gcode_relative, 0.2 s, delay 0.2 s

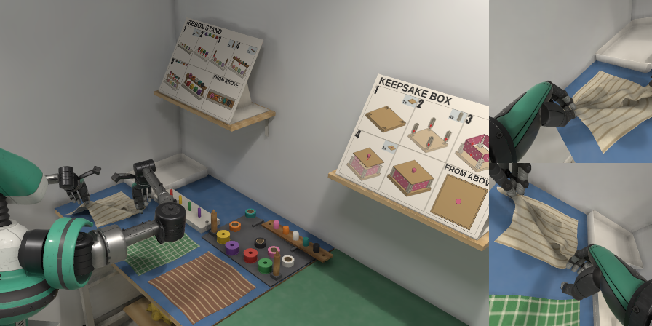R 654 -233 43, -14 -6 -99, 89 44 -15, 30, tips 15 24 124, 21 69 125, 4 70 125, -12 70 122, -28 71 109. L 629 -38 80, 18 -17 -97, -90 -42 -9, 0, tips 15 -44 124, 21 -58 125, 4 -56 125, -13 -52 122, -27 -54 109. Base. Camera -1042 -759 1165, 88 7 -47, 8 -100 1

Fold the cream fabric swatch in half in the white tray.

T1 G91 G1 X13.2 Y9.2 Z6.0 A0.6 B-0.4 C0.5 S45.9
T1 M100 (thumb) 0.0 -3.0 0.0
T1 M100 (index) -0.1 3.1 0.0
T1 M100 (middle) 0.0 3.0 0.0
T1 M100 (ring) 0.0 3.0 0.0
T1 M100 (little) 0.0 2.0 0.0
T2 G91 G1 X0.0 Y0.0 Z0.0 A0.0 B0.0 C0.0 S0.5
